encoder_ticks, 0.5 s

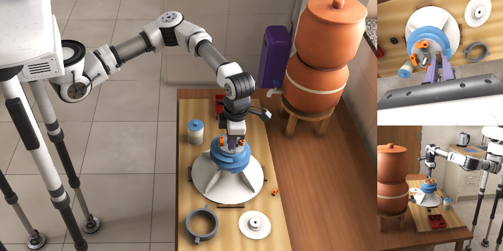R joints -18 103 86 98 77 92 -67, 672 -275 223, -1 0 -100, -24 -97 0, 12. Torso joints 627. Camera 326 -967 1078, 20 67 -72, 96 -29 1
1844,3214,3030,3169,2920,3096,1285,12,627

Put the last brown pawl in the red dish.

1766,3236,2980,3104,2899,3157,1418,8,627
